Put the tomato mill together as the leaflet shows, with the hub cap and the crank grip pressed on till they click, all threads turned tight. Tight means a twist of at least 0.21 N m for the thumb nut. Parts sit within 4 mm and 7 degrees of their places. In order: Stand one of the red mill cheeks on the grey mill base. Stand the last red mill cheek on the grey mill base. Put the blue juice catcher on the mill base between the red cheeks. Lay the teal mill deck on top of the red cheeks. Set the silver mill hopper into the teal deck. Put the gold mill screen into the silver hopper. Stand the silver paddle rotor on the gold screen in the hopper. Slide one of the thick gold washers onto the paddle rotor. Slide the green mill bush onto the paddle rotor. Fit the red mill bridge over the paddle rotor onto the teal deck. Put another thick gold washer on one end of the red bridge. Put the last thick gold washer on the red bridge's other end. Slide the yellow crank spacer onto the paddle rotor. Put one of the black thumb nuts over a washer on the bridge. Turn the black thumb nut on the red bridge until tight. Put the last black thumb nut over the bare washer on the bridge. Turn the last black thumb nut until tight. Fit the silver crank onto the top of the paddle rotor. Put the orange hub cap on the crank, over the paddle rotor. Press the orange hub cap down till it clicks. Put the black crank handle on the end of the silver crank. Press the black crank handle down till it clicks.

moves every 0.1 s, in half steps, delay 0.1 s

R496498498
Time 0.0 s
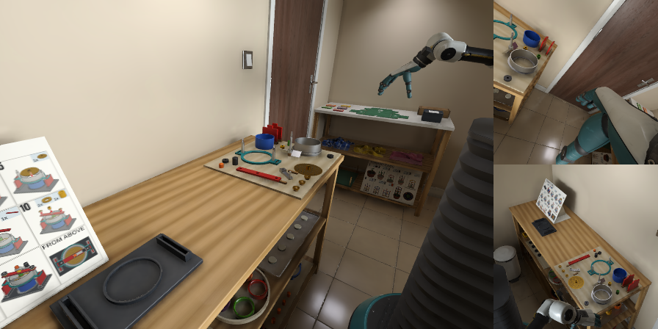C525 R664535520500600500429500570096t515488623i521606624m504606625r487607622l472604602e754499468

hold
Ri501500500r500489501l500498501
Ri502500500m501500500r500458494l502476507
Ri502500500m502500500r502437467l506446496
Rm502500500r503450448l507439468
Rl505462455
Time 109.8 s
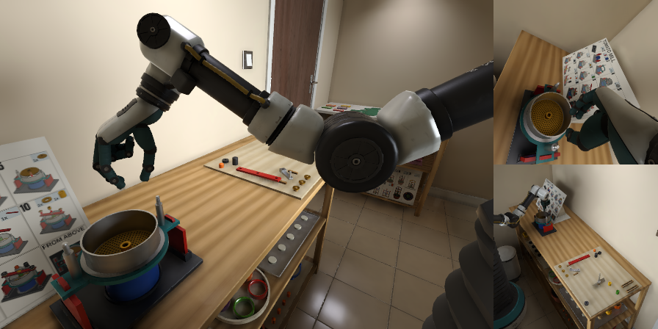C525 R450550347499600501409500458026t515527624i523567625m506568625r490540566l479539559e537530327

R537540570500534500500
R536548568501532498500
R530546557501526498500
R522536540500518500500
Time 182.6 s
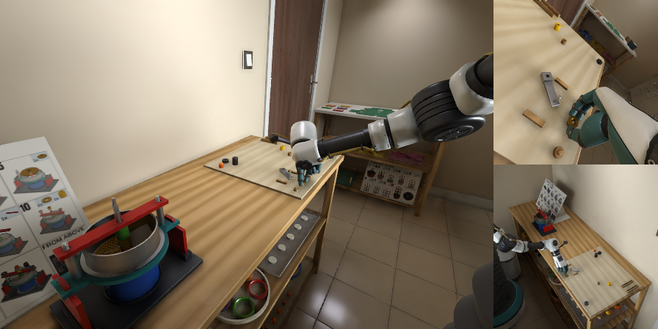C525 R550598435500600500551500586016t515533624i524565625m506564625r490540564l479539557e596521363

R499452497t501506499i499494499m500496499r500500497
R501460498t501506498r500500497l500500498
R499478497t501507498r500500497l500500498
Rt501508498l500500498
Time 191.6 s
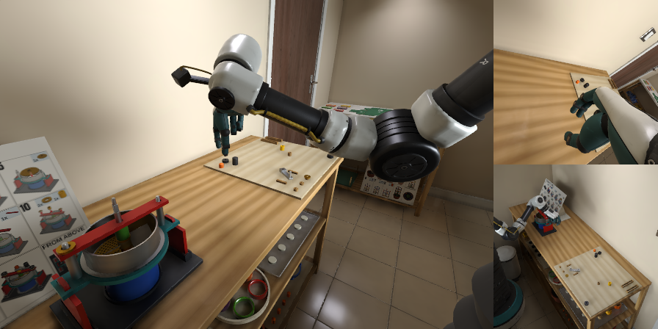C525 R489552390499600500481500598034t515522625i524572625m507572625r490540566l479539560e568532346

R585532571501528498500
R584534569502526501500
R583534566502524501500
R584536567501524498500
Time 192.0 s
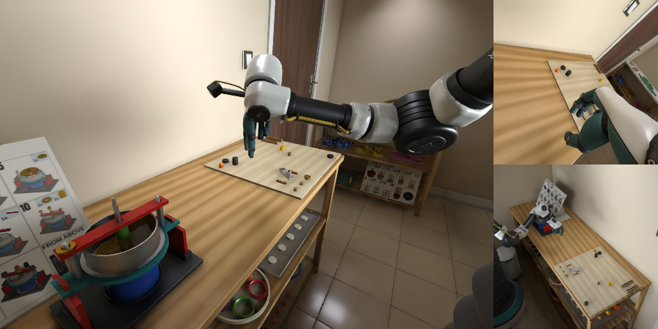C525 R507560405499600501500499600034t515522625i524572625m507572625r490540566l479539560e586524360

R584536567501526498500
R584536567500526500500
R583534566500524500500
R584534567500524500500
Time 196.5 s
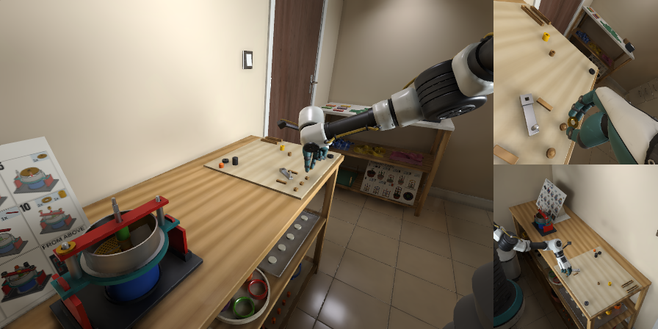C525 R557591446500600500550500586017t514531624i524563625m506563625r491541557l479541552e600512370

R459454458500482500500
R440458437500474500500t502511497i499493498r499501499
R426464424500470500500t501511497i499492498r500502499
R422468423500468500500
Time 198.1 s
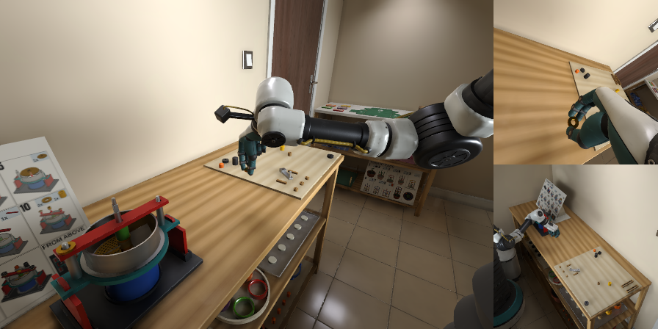C525 R497567389499600500465499594016t515532624i524562626m506563624r490543556l478542551e584534348

R423472426499466502500
R423472426500466500500
R424472424500468500500i498492497
R424472424500468500500
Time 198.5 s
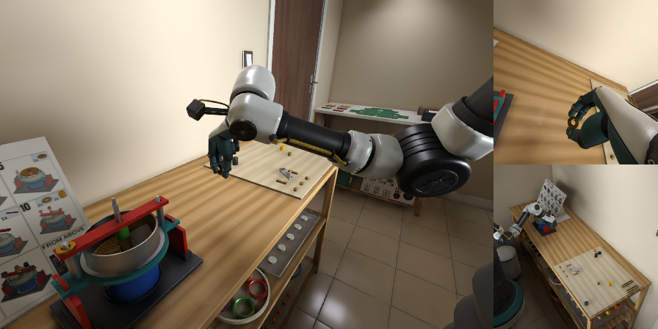C525 R481561373499600500444500583016t515532624i524562626m506563624r490543556l478542551e570538335

R424472424500466500500
R424472424499466502500
R426474424499468502500
R428478430499470502500
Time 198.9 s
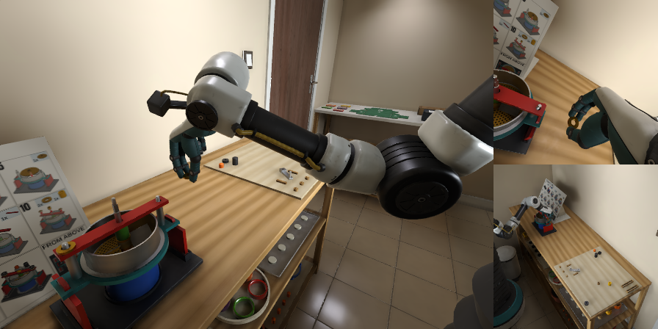C525 R465556358499600499426500567016t515532624i524562625m506563624r490543556l478542551e555538322

R440492442500474500500
R463512460500482500500
R484520478
R495512491499496502500
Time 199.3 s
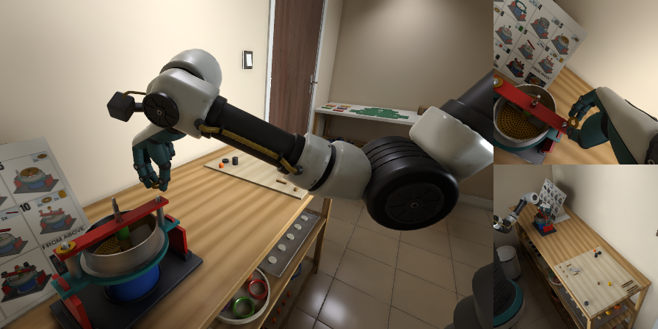C525 R455558349499600499417500556016t515532624i524562625m506563624r490543556l478542551e549536315

hold
hold
hold
R503502497499502502500
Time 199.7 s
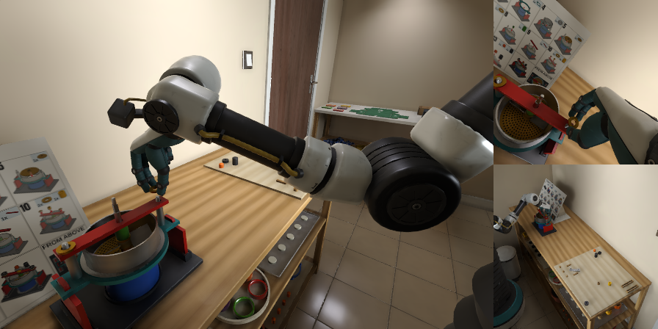C525 R455559349499600499417500556016t515532624i524562625m506563624r490543556l478542551e549536315

R504508500497502501500
R504512500497502501500
R503510499
R501512498
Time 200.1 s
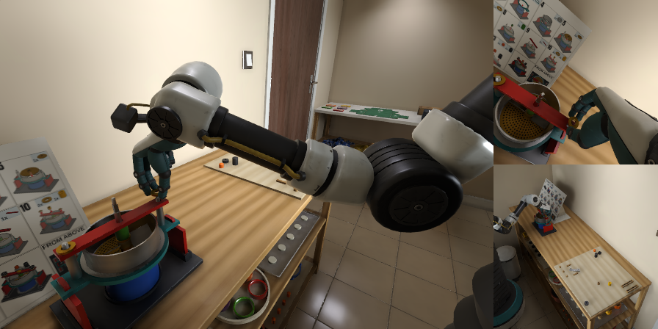C525 R455561349498600497418500557016t515532624i524562625m506563624r490543556l478542551e550536316

R501510498
hold
R503500497
Ri498491497m501497499
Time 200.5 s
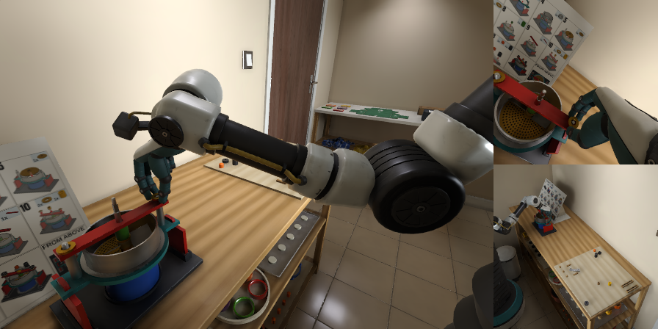C525 R455563349498600497418500557016t515532624i524562625m506563624r490543556l478542551e551537315

hold
Rt501508498i499493498m500498500
Rt500503499i500498499m499499500
R501498498t500499500i500501500m499501500
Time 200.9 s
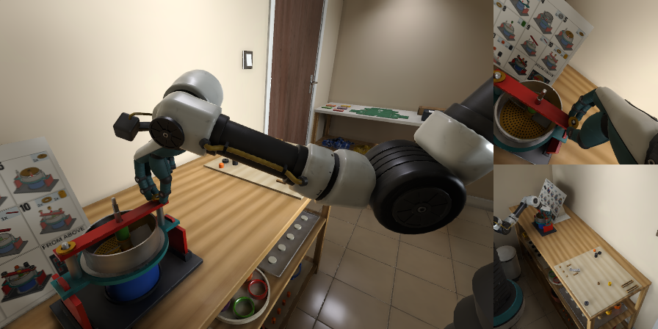C525 R455563349498600497418500557017t514531624i524562625m506563625r490543556l478542551e551537315

Rt500497500i500503500m500503500
Rt500496500i500505500m500505500
Rt501493500i500507500m500507500r500498503l501498502
R503492499t501495500i500505500m500504500l500499502
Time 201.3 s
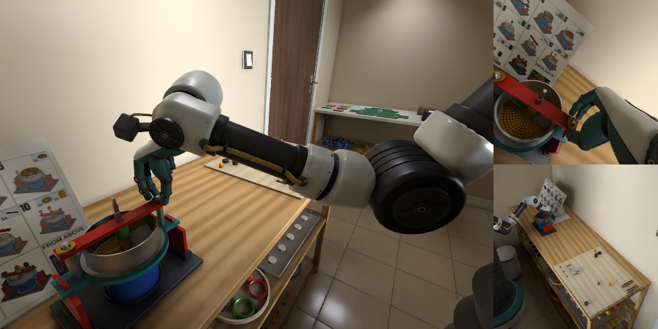C525 R455563349498600497418500557027t514526624i524568625m506568625r490543557l478541552e551537315

R503468499r500498507l500498505
R501444503502498501500t500498500i500502500m501502500r500500505
R499438517503496497500r500500503
R498450530504492495500r500500502l500500502
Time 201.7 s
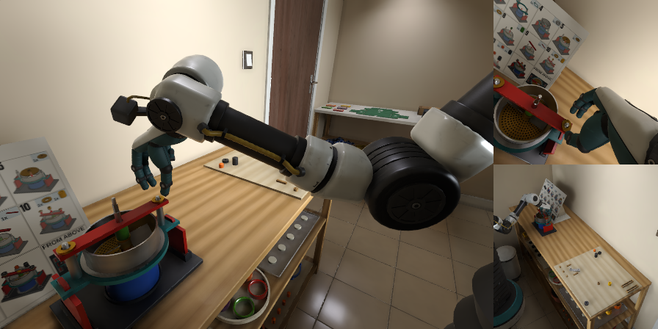C525 R455555351498600499417499556034t515522624i524571625m506572625r490541563l478539556e548535317

R499470523503494497500r500500502
Rr500500502l501500502
Rr500500502
hold
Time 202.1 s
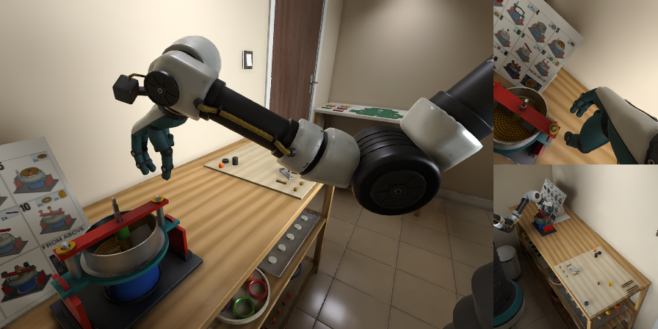C525 R455552354500600500415500553035t515522624i524572625m507572625r490541565l479539559e547533320

Rr500499501l500500501
hold
hold
R501498498
hold
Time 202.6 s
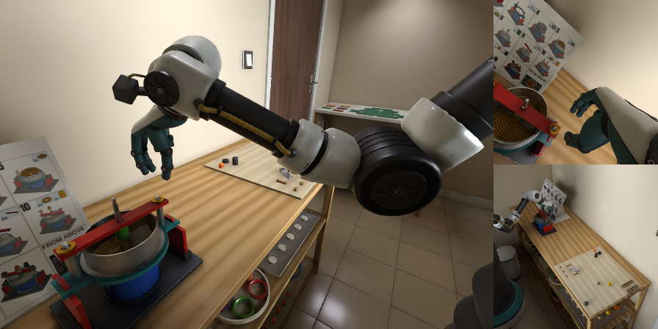C525 R455552354500600500415500553035t515522624i524572625m507572625r490540566l478539559e547534320

hold
hold
B500498499
B499491496
B497481491
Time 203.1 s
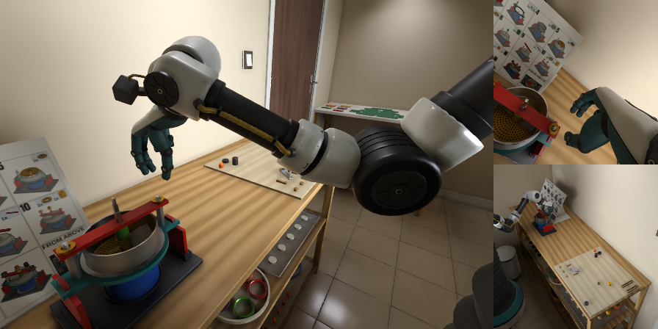C525 R455552355500600500416500554035t515522624i524572625m507572625r490540566l478539559e547533322

B495472486
B493464482
B492458480
B492455479
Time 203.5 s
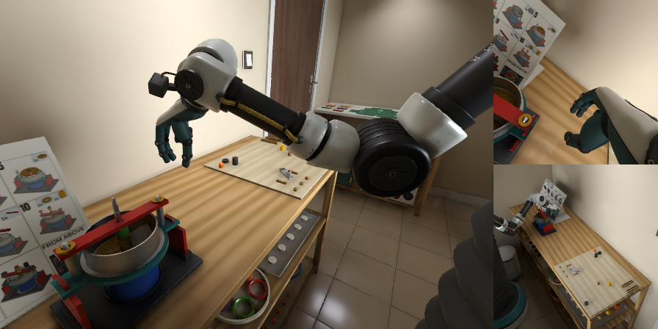C525 R464552376500600500418500558035t515522624i524572625m507572625r490540566l478539559e555534337

B492455478
B493458479
B493463481
B494469485
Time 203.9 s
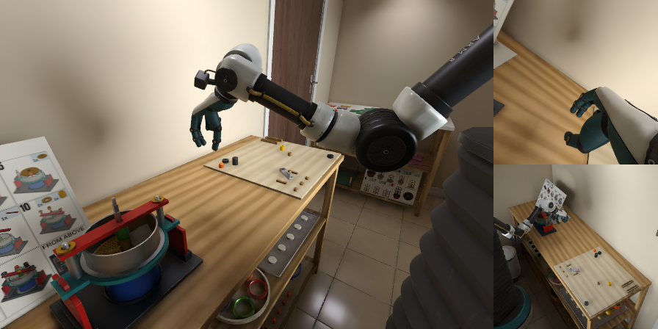C525 R478552403500600500422500563035t515522624i524572625m507572625r490540566l478539559e564534356

B496478489
B498488494
B499494497
B500490495
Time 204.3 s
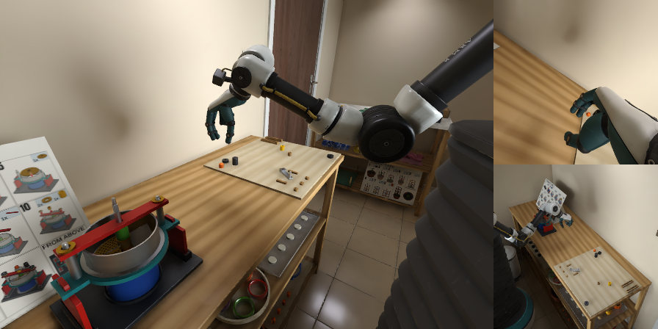C525 R482552409500600500423500564035t515522624i524572625m507572625r490540566l478539559e568534362

B500480490
R505500509 B499469484
B498460480
B498454477
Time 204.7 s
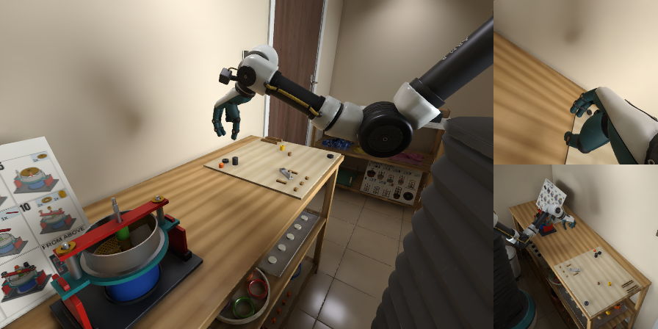C525 R489552424500600500426500567035t515522624i524572625m507572625r490540566l478539559e574534376

B498452476
B498454477
B498458479
B498465482
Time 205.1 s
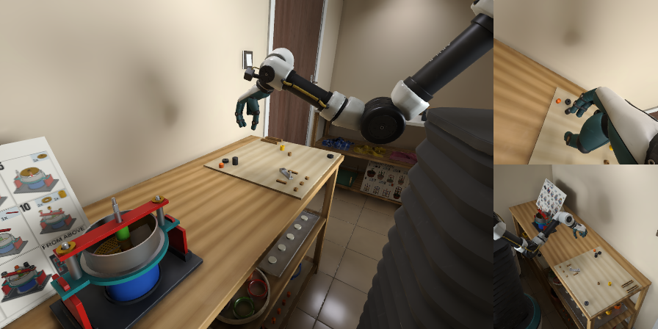C525 R504552451500600500431500572035t515522624i524572625m507572625r490540566l478539559e585534395

B498475486
B499485491
B500492496
B501490496
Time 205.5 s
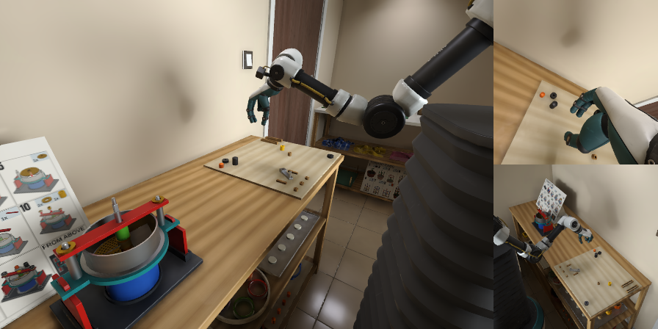C525 R511552461500600500433500574035t515522624i524572625m507572625r490540566l478539559e589534403

B502481491
B503469484
B504459480
B504452477
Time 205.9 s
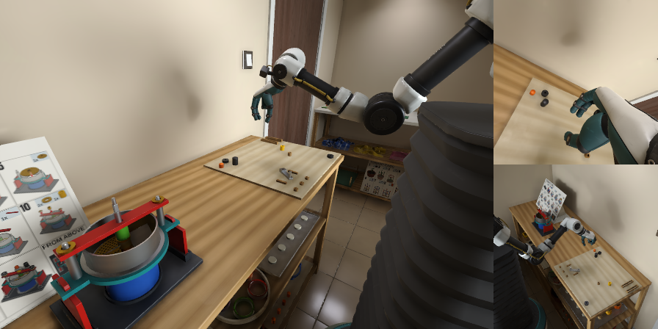C525 R518552475500600501436499577035t515522624i524572625m507572625r490540566l478539559e596533416

B504450476
B504451476
B504457479
B503465483
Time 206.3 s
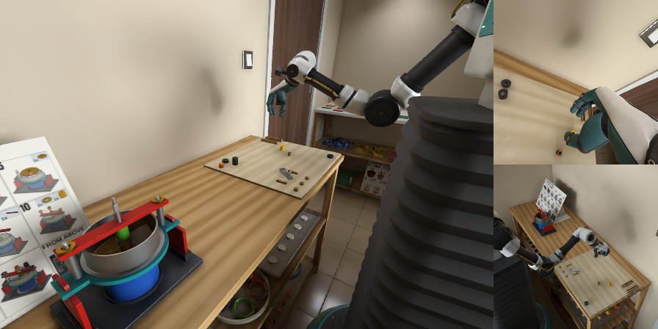C525 R535552502500600500441500581035t515522624i524572625m507572625r490540566l478539559e607534436

B502476488
B501488494
hold
hold
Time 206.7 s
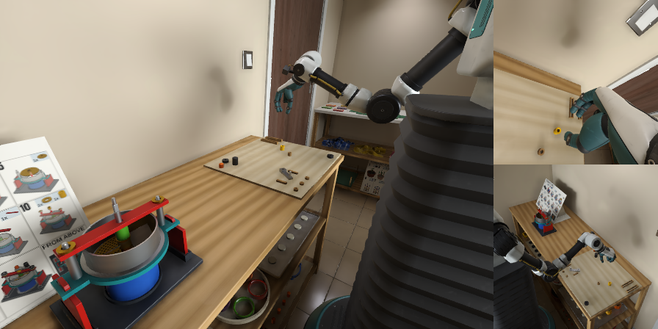C525 R540552509500600500443500582035t515522624i524572625m507572625r490540566l478539559e611534441

hold
hold
hold
hold
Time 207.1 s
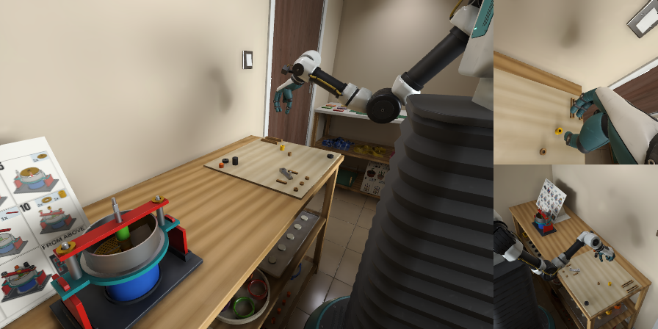C525 R540552509500600500443500582035t515522624i524572625m507572625r490540566l478539559e611534442

hold
hold
hold
hold
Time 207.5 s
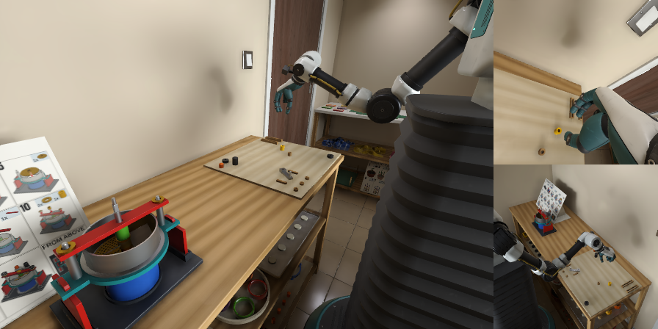C525 R540552509500600500443500582035t515522624i524572625m507572625r490540566l478539559e611534442

R508518517500496500500
R516542538500490500500
R520566550500488500500
R517576547500488500500
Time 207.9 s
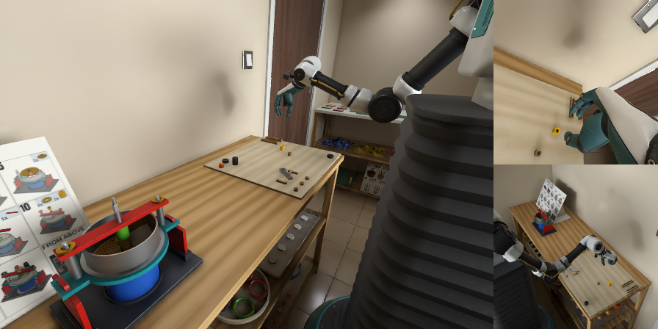C525 R543563517500600500438500578035t515522624i524572625m507572625r490540566l478539559e616533446

R514578534500490500500
R508570521502494501500
R506568511502496501500
R506570507
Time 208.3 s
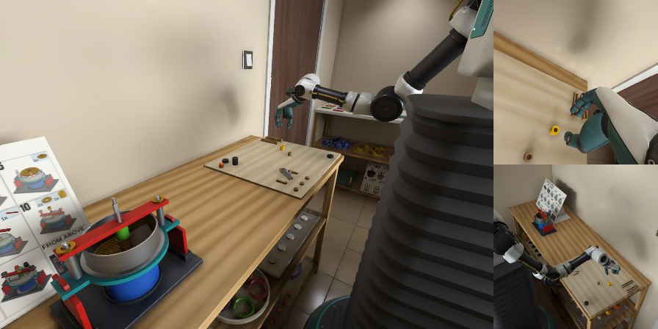C525 R544577522500600500434500576035t515522624i524572625m507572625r490540566l478539559e618533448

R503566503502498501500
R502554501
R501530498
hold
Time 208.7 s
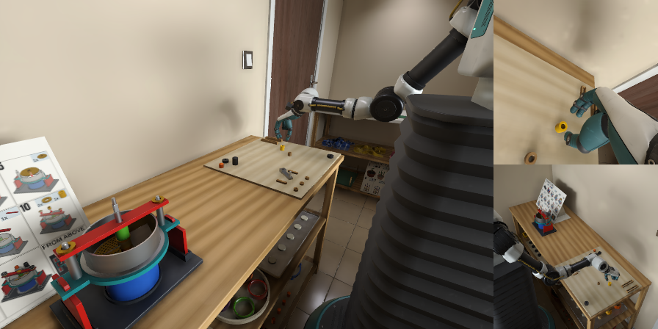C525 R545589522500600500434500575035t515522624i524572625m507572625r490540566l478539559e617533447

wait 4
R501496498
hold
hold
R500514500
R500532500
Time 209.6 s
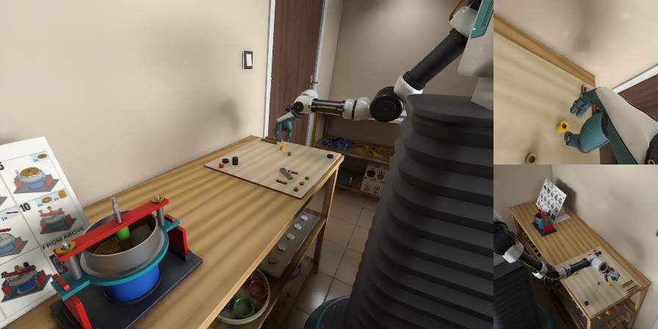C525 R545589522500600500434500575035t515522624i524572625m507572625r490540566l478539559e616533447

R501536498
R501528498
R502522496
R502518496t500505500i500495500m500496500
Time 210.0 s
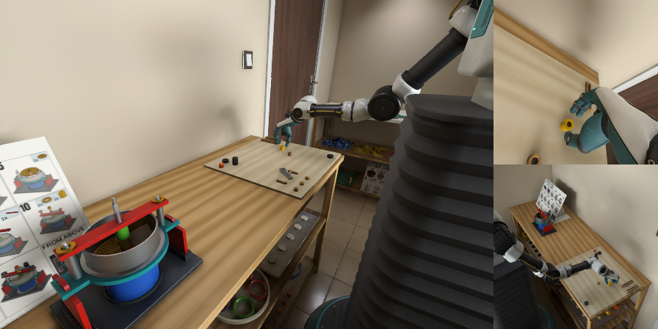C525 R545596523500600500434500575035t515522624i524572625m507572625r490540566l478539559e614532447

R502510496
R501502498t500505500i500495500m500496500
Rt500505500i500495500m500496500
Rt500504500i500495500m500496500
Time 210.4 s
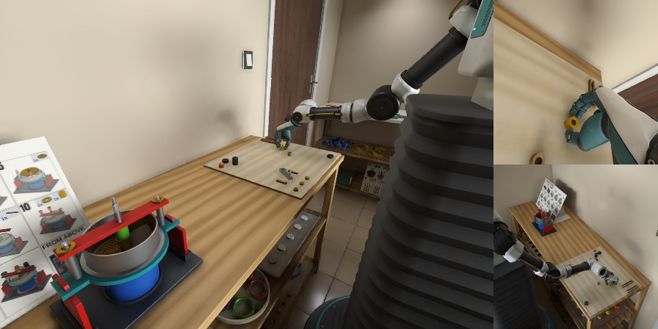C525 R545599523500600500434500575025t515527624i524566625m507568625r490540566l478539559e614532447

Rt500504500i500495500m500496500
Rt500504500i500495500m500496500
Rt500500499i500499500m500496500
Rm500496501
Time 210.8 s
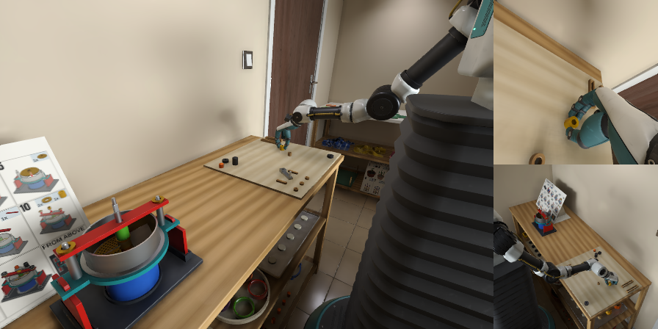C525 R545599523500600500434500575017t515531625i524562626m507563625r490540566l478539559e614532447

Rm500495500
R501494498i500498500m499500500
R501478498t501506499i499496499m500499499r500500499l500500499
R500458496t501508499i499496499r500500497l500500497
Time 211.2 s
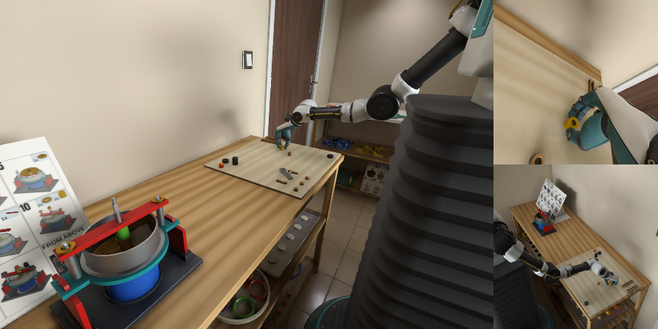C525 R545598523500600500434500575017t515529624i524561626m506560626r490540566l478539559e614532447

R495432491500498500500t500505499i499497499
R488418482498494499500t500505499m500498499r500500497l501501497
R469414465498484499500t500506499i499496499m499497499r500500497l501501498
R454424445500474500500t501508498m499497498r500500497l501501498
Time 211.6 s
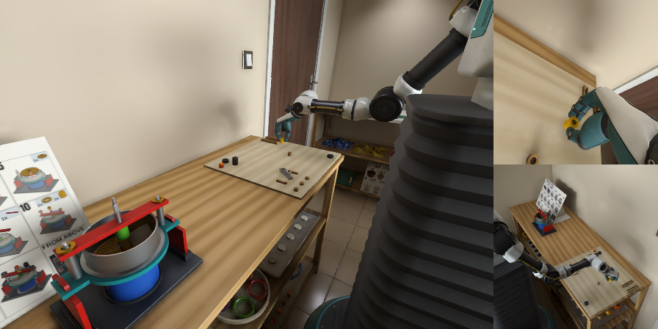C525 R543585521500600500432500573015t515531624i524561626m507560625r490540563l479540556e616533447

R443432434500470500500i499495498r500500497l500500498
R442436433500468500500t501509498m500496499r500500497l500500498
R440436433498468499500i500494498m500496499l500500498
R442438433498468499500t501510498m500495499r500501498l500501498
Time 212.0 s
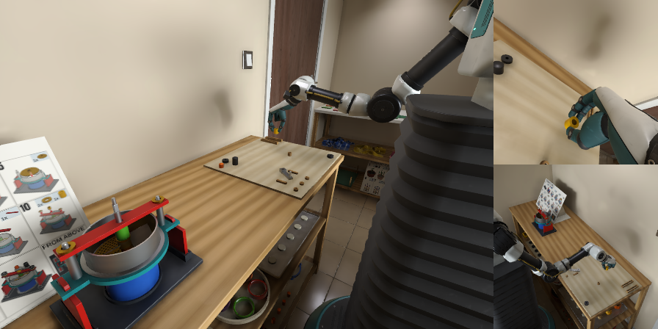C525 R531571508500600500417500556014t515531624i523561625m506560625r490540559l479540553e610533442

R440436433500468500500
R441438431500468500500t501510497r500501499l500501499
R442438432498468499500t501508498i499495499m500496498r499501499
R442436432497468501500t501507498i499496499m500497498
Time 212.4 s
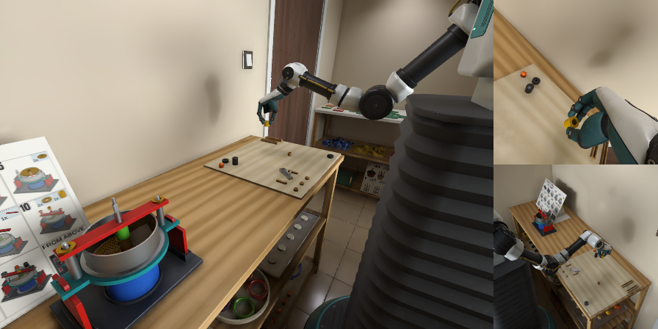C525 R518559494500600500407500536013t515532624i525560625m506560625r490541557l478542552e599529438

R442436433500468500500r500501499
R442438433500470500500r500502499
R452448444500474500500
R464460456500480500500
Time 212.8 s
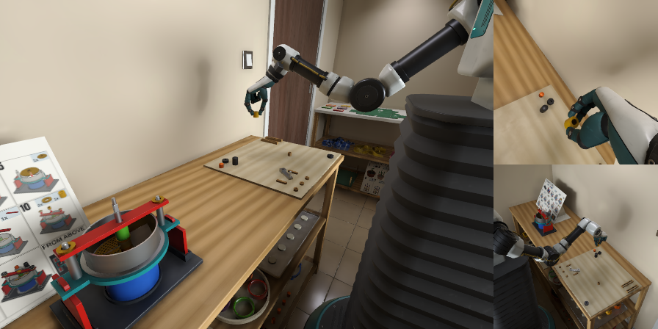C525 R505546480501600500401501512014t515531624i525560625m506560625r490543556l478542551e589522434

R482476477
R493490491499496502500
hold
hold
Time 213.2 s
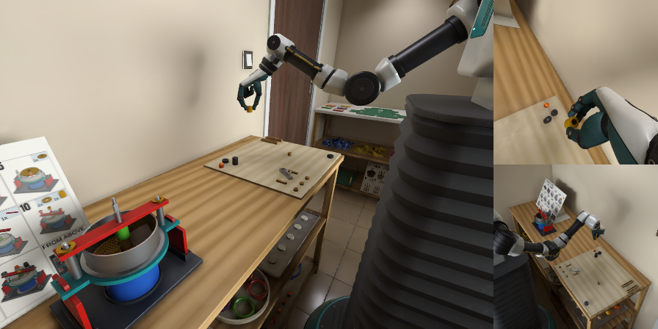C525 R502543477500600500400500507014t515531624i525560625m506560625r490543556l478542551e586520433

R502496496
R502496496
B501500504
B502501515
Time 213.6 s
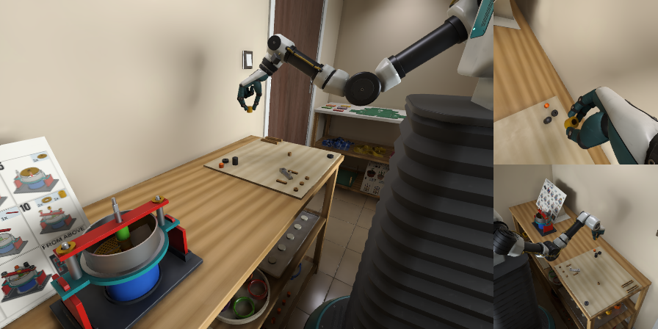C525 R502543476500600500400500506014t515531624i525560625m506560625r490543556l478542551e586520433

B504503532
B506504548
B508505560
B509506568
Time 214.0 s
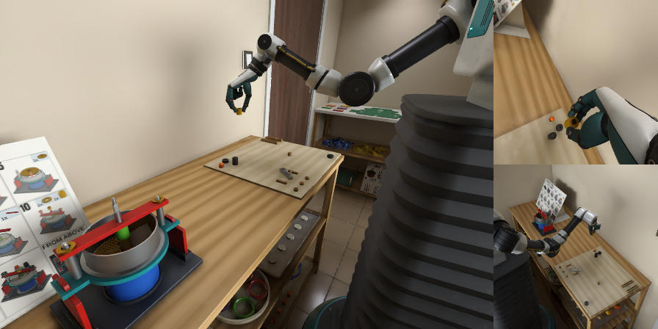C525 R487543461500600500400500495014t515531624i525560625m506560625r490543556l478542551e576520427

B509507572
B509506569
B508505562
B507504553
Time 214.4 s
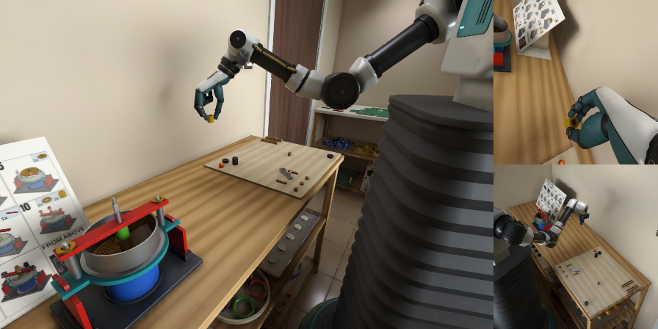C525 R465543427500600500404500473014t515531624i525560625m506560625r490543556l478542551e560520416

B505504538
B503502521
B501501511
B502500516
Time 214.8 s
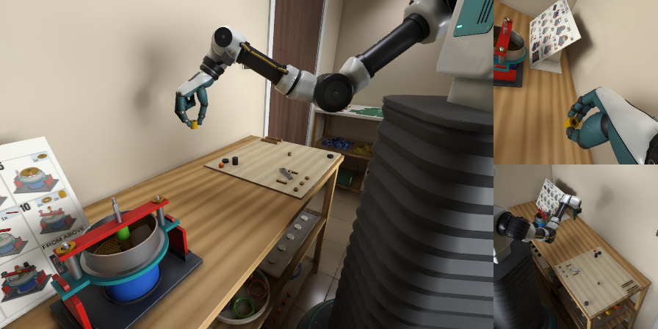C525 R460543418500600500405500467014t515531624i525560625m506560625r490543556l478542551e555520410

B505501531
B507501548
B509502560
B510502568
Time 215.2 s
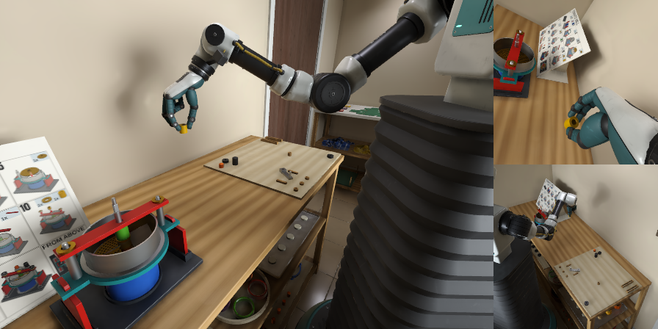C525 R453543398500600500410500456014t515531624i524560625m506560625r490543556l478542551e547520402

B511502572
B510502570
Rt500508498i498495499m500498500 B510502563
B508502553
